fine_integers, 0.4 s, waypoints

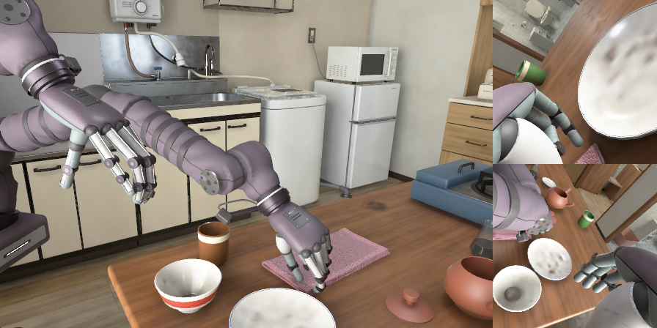R 576 -77 243, 0 0 -100, 100 0 0, 114, tips 15 -24 137, 21 109 141, 4 109 141, -13 110 136, -28 111 118. L 874 79 24, 26 19 -95, -75 66 -7, 17, tips 15 -18 140, 15 -64 141, 7 -35 80, -9 -32 70, -22 -31 62. Camera 893 -524 442, -22 93 -30, 97 23 1
57619,-7663,24327,-22206,-22208,28,11420,1512,-2438,13742,2105,10922,14063,394,10947,14054,-1255,11000,13594,-2807,11108,11815,87378,7852,2450,-11752,25645,958,1657,1518,-1818,13969,1509,-6434,14077,654,-3515,8024,-915,-3186,6990,-2193,-3120,6233

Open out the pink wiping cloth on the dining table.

57611,-7668,24330,-22202,-22226,13,11420,1511,-2436,13742,2105,10920,14064,394,10946,14055,-1255,10998,13595,-2808,11107,11815,86917,8243,1717,-11779,25655,846,730,1513,-2415,13963,1516,-5585,14082,725,-3515,7987,-917,-3186,6980,-2193,-3135,6206
